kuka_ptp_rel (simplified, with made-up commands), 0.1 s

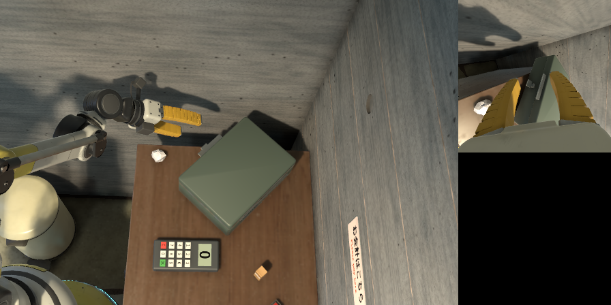R joints 28 32 143 -46 62 -19, 507 -439 113, 11 -78 -62, 0 -62 78, 67. Torso joints 82. Camera -125 -438 1361, 41 -8 -91, -2 -100 8

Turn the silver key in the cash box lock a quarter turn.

PTP_REL {A1 -0.01, A2 -0.12, A3 -0.13, A4 -0.02, A5 0.01, A6 0.02}
GRIP(66.5)
